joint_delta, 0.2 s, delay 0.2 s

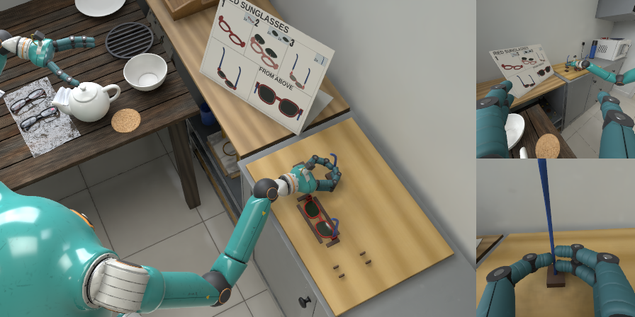R joints 49 28 10 88 -23 -52 132, 713 -473 861, 82 -52 -24, -53 -85 1, 1, tips 0 -12 130, 12 6 131, -12 6 131. L joints 46 62 18 97 -60 73 -137, 541 274 1068, 38 -90 -20, -93 -37 -5, 126, tips 0 75 145, 12 -74 147, -12 -74 147. Torso joints 390. Base. Camera -131 -727 2322, 43 30 -85, 53 -85 -3

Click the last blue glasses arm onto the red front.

R502514495520517476494499t500518485i500485488m500485489 L501501501500500500501500 B500500500
